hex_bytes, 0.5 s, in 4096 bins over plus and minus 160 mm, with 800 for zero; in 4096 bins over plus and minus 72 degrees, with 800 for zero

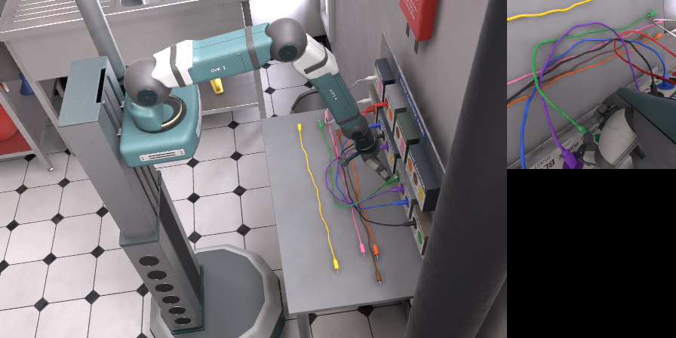R 245 1247 960, 56 64 -53, -3 65 76, 9, tips 17 30 106, 18 64 108, 6 43 74. Camera 1359, -10 76 64, 99 13 0

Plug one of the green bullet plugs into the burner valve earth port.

80180B8698028027E7E81800800800800800800800800800
